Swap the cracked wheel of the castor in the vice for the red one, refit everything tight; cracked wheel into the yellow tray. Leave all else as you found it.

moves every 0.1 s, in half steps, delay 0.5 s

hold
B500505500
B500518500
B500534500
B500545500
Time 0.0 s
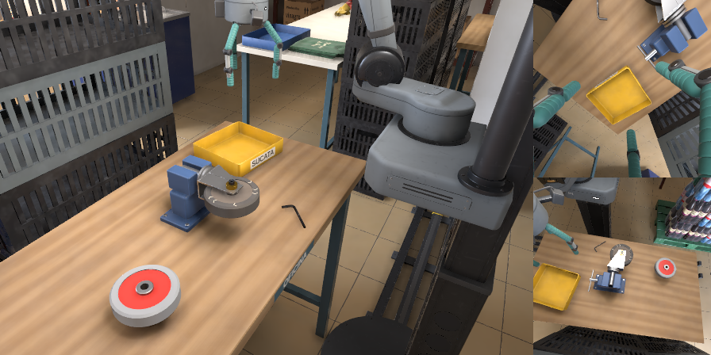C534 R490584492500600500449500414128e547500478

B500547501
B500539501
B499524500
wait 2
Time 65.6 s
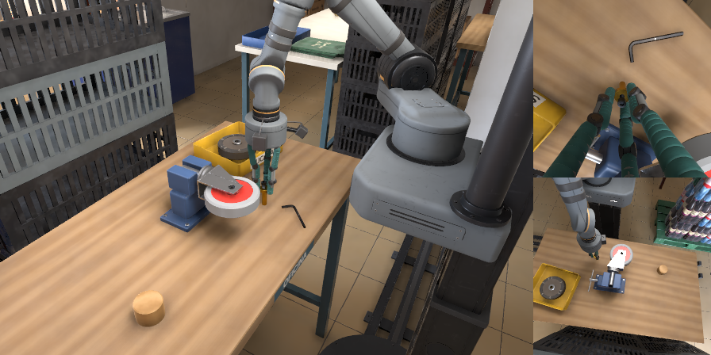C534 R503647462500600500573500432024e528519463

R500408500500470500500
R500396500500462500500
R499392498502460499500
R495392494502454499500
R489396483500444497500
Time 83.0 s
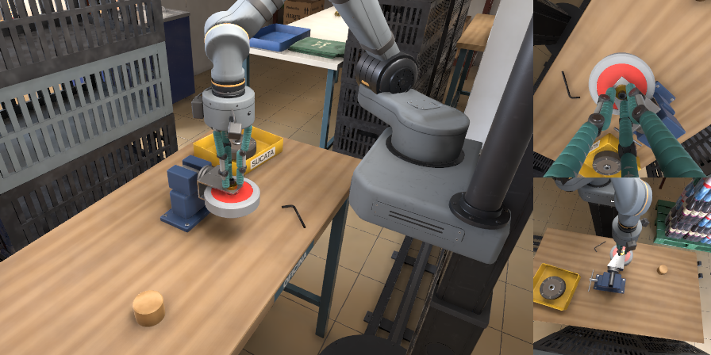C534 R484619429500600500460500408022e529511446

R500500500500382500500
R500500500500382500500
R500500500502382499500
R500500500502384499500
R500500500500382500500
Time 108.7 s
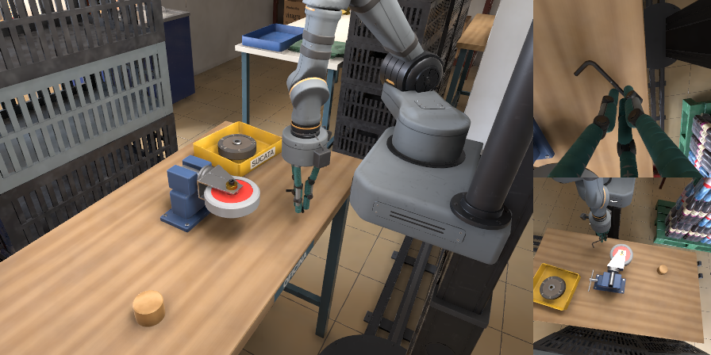C534 R523641442506600497600494496012e539513451

R440428491475558468500
R439436490469558471500
R436446489462556474500
R434458490454552480500
R434468490448548485500
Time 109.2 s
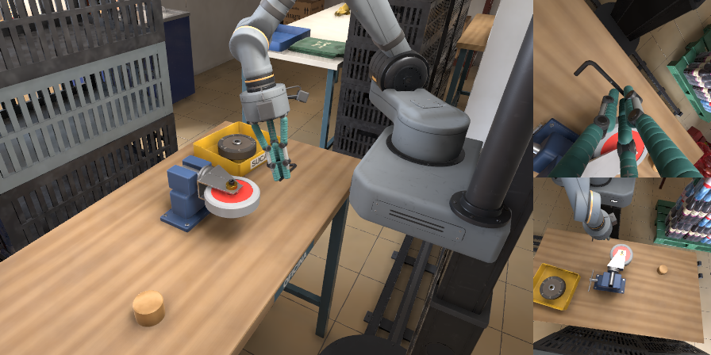C534 R509619440527592472577461449012e532511462

R434476490444546490500
R434484490444544496500
R434490493442544500500
R435492495440544501500
R435494498440542501500
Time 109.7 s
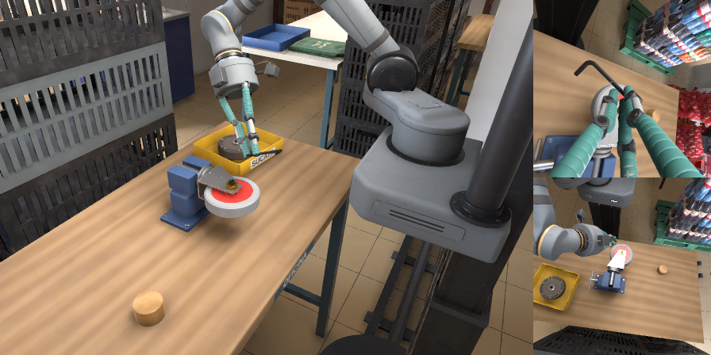C534 R492606438522567429536427442012e521520477

R437498501444540500500
R454516503462530500500
R476530501480518500500
R490522500
R498508501
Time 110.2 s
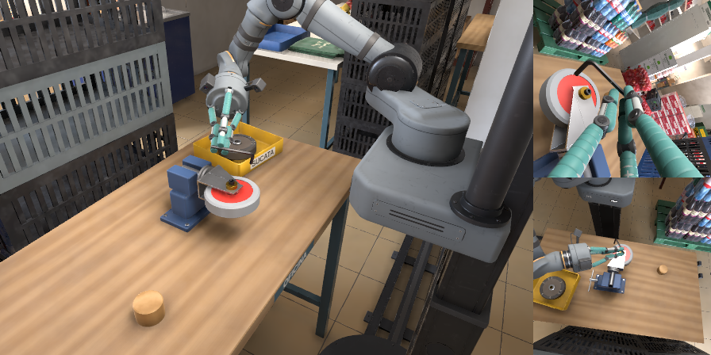C534 R475603436490519402518404479011e513541492

hold
hold
hold
R505498496503500513500
R509494495505500526500
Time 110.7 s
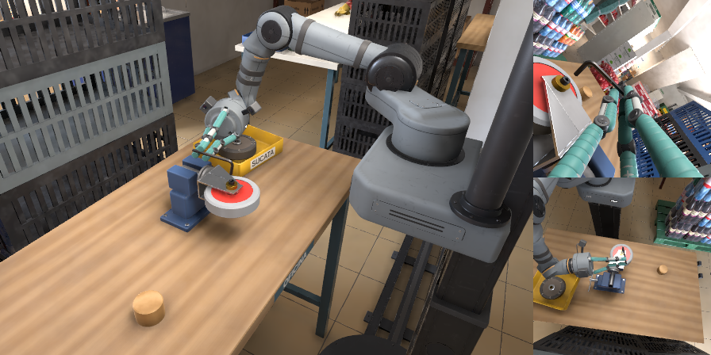C534 R468607436475500403517402496011e510555495

R510498497506500523500
R506504498504500515500
R502506499501500507500
hold
hold
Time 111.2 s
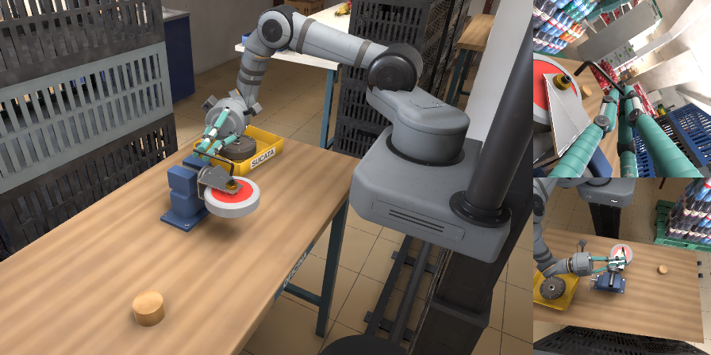C534 R469607435475500403526404493011e511554495

hold
R503502500
R503506500
R501508502
R500506500
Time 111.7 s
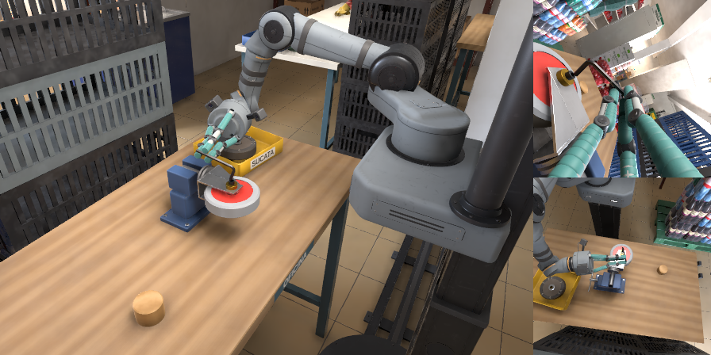C534 R470608435475500403533406492011e511555495

R502504499
R503504500502500499500
R500508500499500488500
R494516502494498477500
R491520502492498471500
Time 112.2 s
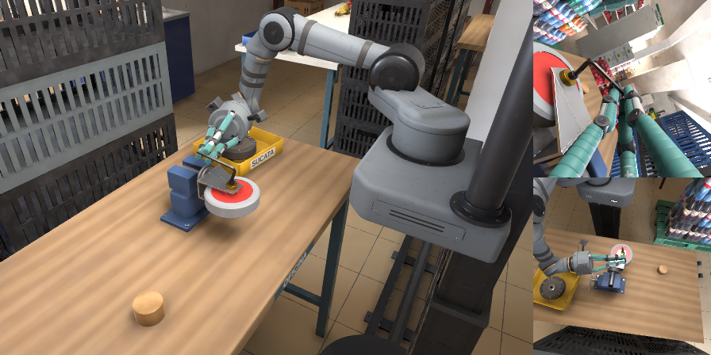C534 R470609435475499403533406492011e511556495

R493522501494498469500
R494522502495500471500
R496520501496502472500
R499516506498510481500
R506508511499516493500
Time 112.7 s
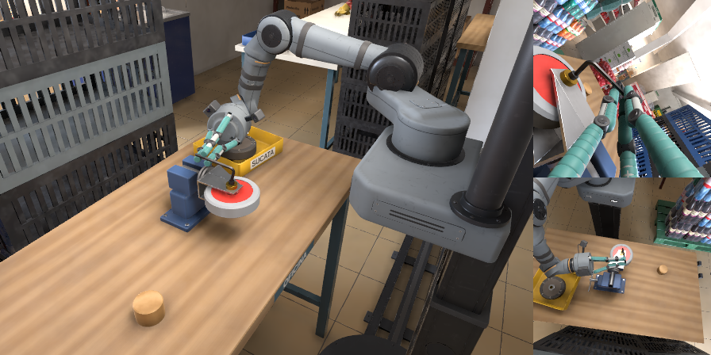C534 R469611436475499403519402497011e509559496

R510504513501522502500
R510504513501522502500
R509504511503520500500
R509504511503520500500
R511504511501520502500e522492506
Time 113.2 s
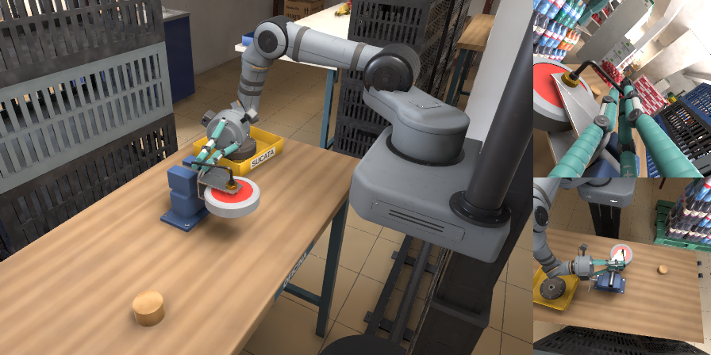C534 R468615437467499405499400501011e509560497

R510504510501518502500e524500502
R506502505503510500500e514498499
Re503494500
hold
hold
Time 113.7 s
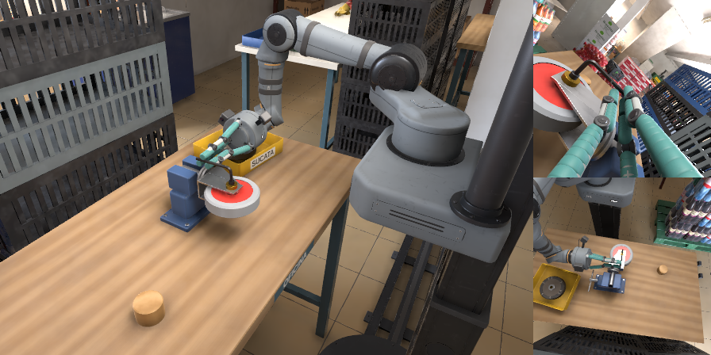C534 R470615441447499415499400501011e515557500

R506498505498510501500
R511498511498522501500
R513500513500526500500
R513500510500522500500
R512500509500520500500
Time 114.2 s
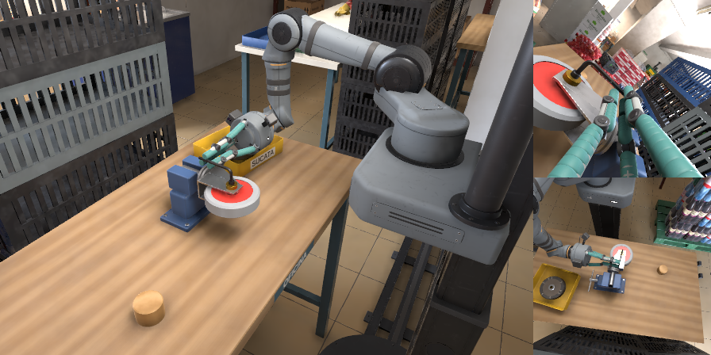C534 R470616441443500418499400500011e517557499

R515502513497524500500
R519502515497524500500
R518502514499522498500
R514502512499512498500
R511502507499504498500
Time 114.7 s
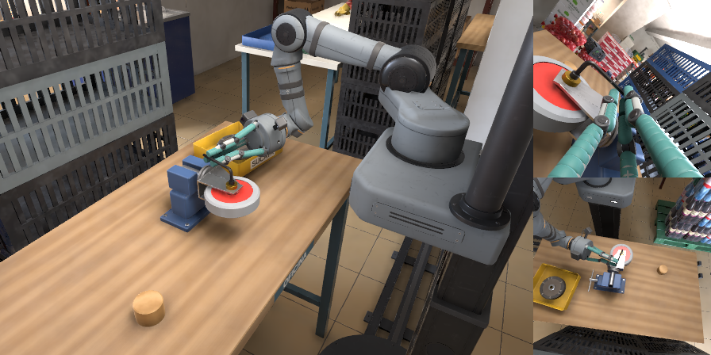C534 R473615443427500432500400500011e519557498

hold
hold
R512502509500508500500e514504489
R517502512500516500500e525506473
R520502512499518498500
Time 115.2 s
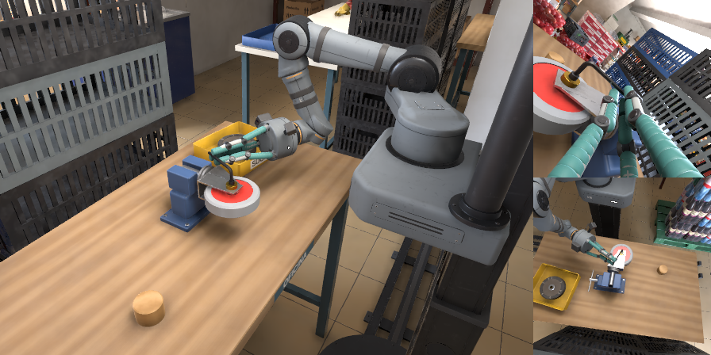C534 R475615445417499444501400500011e520560493

R519502511499516498500
R515504509499510498500
hold
hold
R506502505499492498500
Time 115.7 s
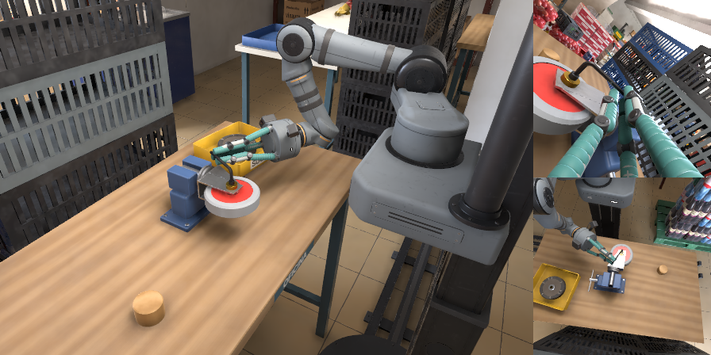C534 R477615445412499453501400500011e522560487

R502502503499486498500
R498502501497482500500e501494537
R496502498498482501500
R495500497500484500500
R492500496500486497500
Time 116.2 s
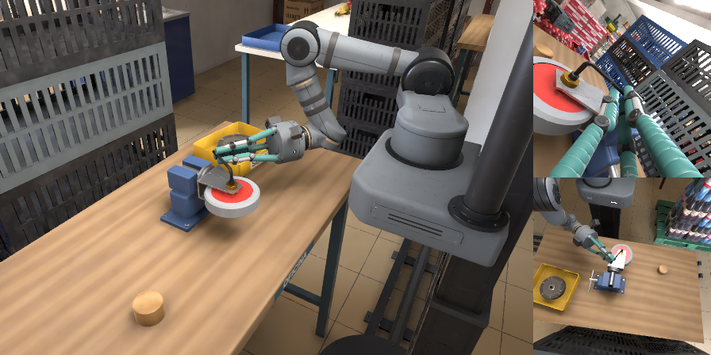C534 R477615446411500455501400500011e523560486

R495498497502490499500
R499494498
R500488500
R500486500
R500484500
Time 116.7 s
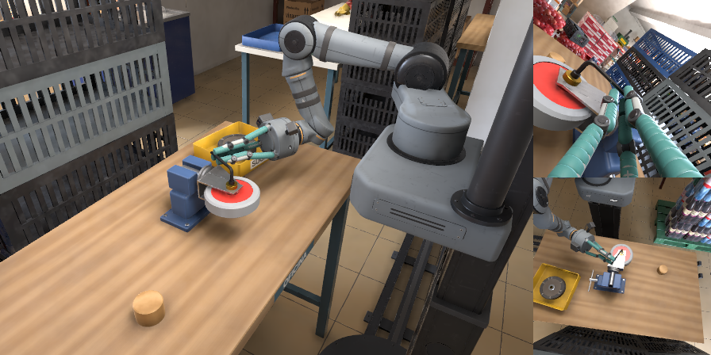C534 R476616445419499441500400501011e522559494

R500482500
R500488500
hold
hold
R510486497512486496500
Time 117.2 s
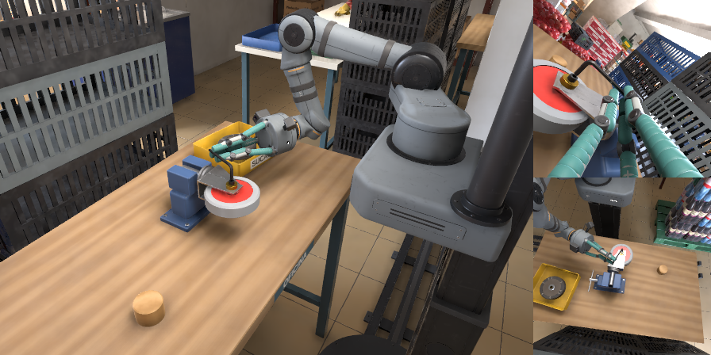C534 R475613445420500440500400500011e523555495

R525474493525472490500
R538482490537460486500
R545494490543452484500
R548500493546448482500
R546500494548448480500
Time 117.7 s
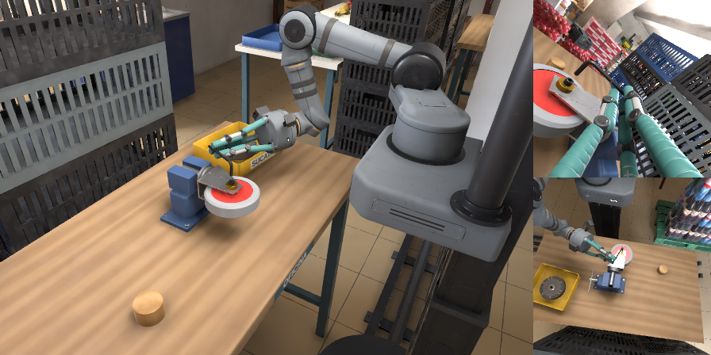C534 R476610445422502437499400497011e524550496

R548500496549450482500
R548502496549450482500
R549506497549448485500
R547512499545446490500
R548520500543442497500
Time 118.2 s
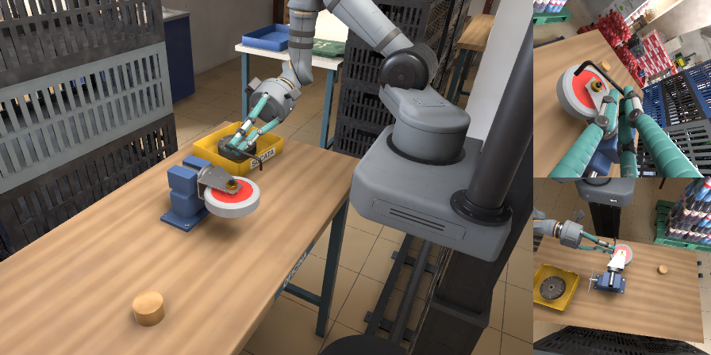C534 R488607443458541419494410458011e534521493

R548530500541440501500
R547538499539438508500
R544544498534438514500
R543552500528436519500
R541558501523436520500
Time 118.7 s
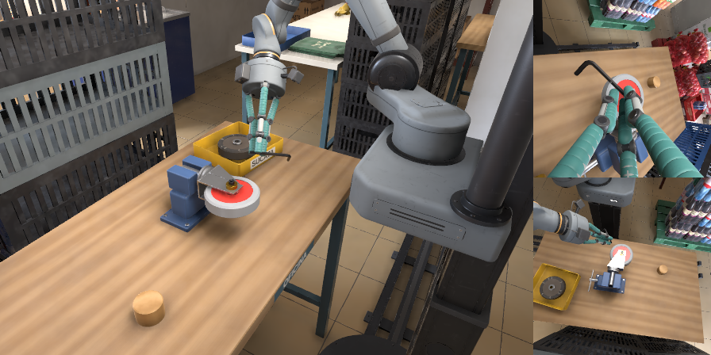C534 R501610442500576435516436425011e536508477

R540560499523436523500
R540560499521436524500e506506459
R538558500521436524500e514514459
R538558500520438525500
R536562500518438524500
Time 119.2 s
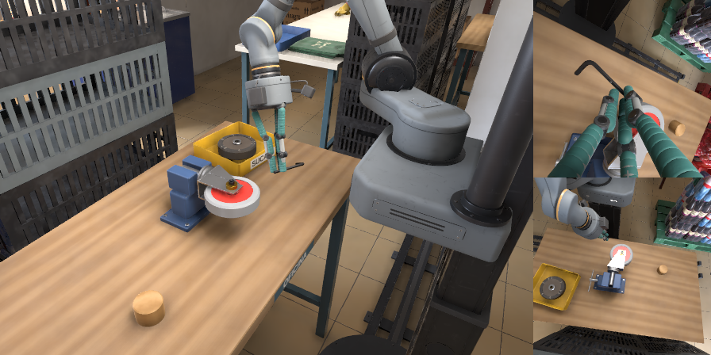C534 R513623442517593467566464434011e534506464

R530566499516436520500e500536444
R519568498511440514500e497550454
R509564498503450508500
R503554500500462503500
R500542500500474500500
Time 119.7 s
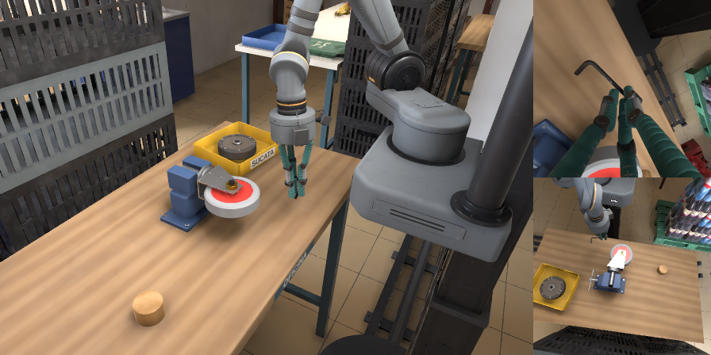C534 R523640442506600494598493481011e535510451

R497528500501488502500
R497520500
R500510500500500500500
hold
hold
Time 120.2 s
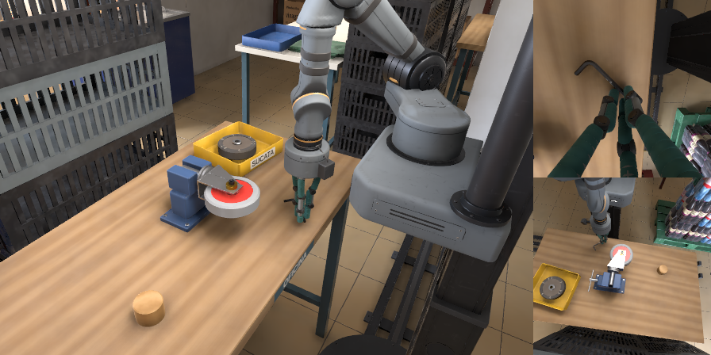C534 R526656442501600500597499523011e533524444

R500500500500500500510
R498500501500500500517
hold
hold
hold
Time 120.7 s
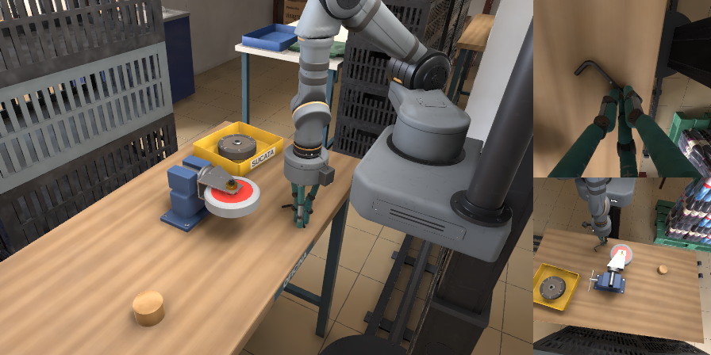C534 R526659442500600501597500525011e533526444

R499496498500500500511
R500480500
R503462500500500500519
R500452500
R500452500500500500515
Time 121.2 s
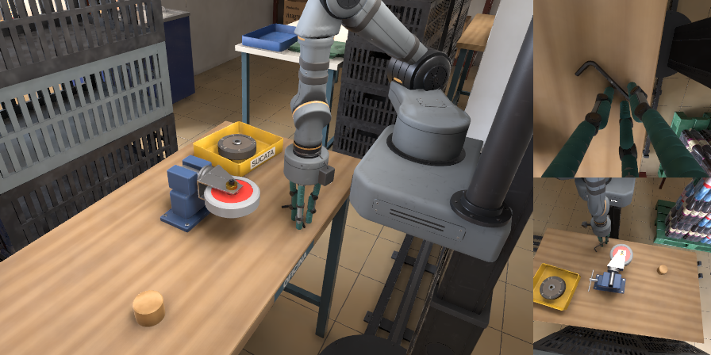C534 R526658442500600500597500525028e533526444

R500452500e509456508
R500452500500502497519e527460515
R501452502502502499500e542464518
R501452502502500499516e549468520
R500452500e556470523
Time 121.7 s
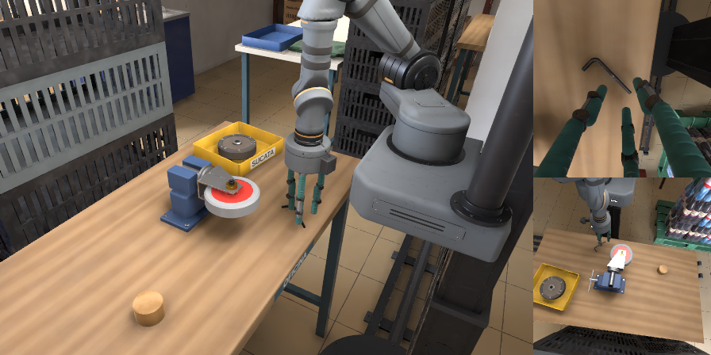C534 R526648442500600500597500525054e534516445

R500452500500500500519
R502452499
R500456500e545482518
R500472500e529492511
Re510498503
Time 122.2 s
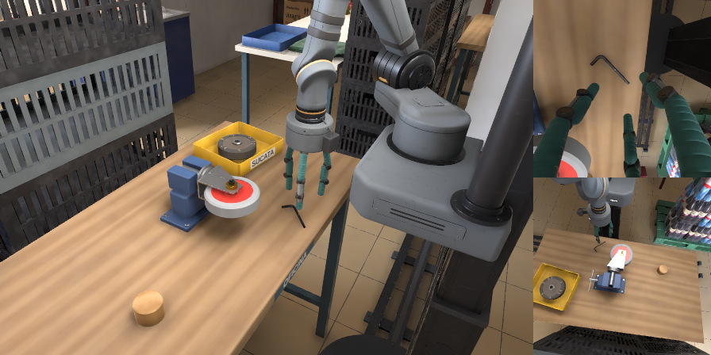C534 R526635442500600500597500524084e546506450

hold
hold
hold
hold
hold
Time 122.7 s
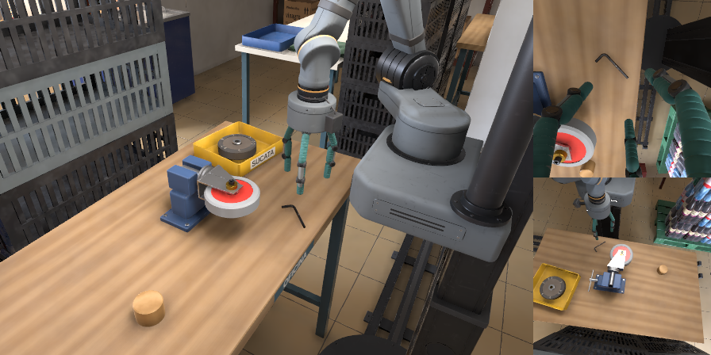C534 R526626442500600500597500525095e555502454

hold
hold
hold
hold
hold
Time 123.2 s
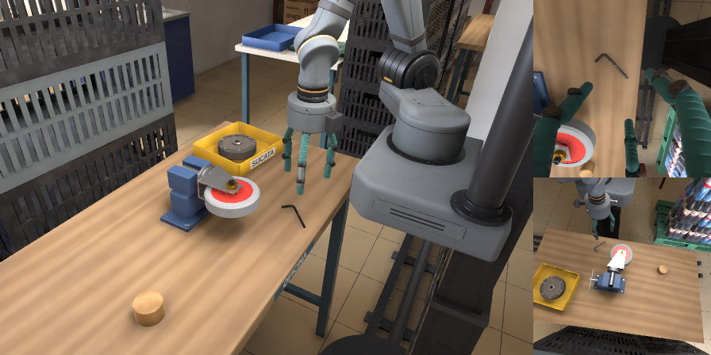C534 R526626442500600500597500525095e555502454

hold
hold
hold
hold
hold
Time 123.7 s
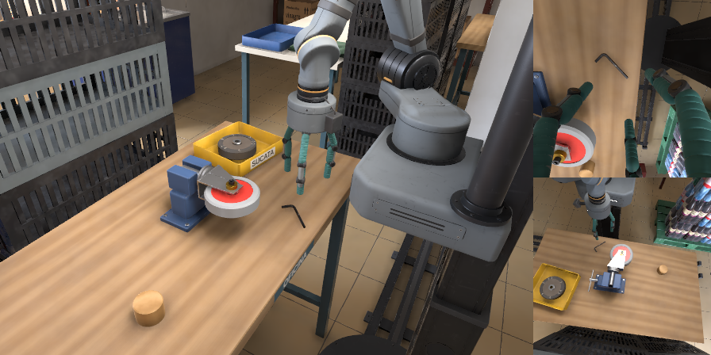C534 R526626442500600500597500525095e555502454

done
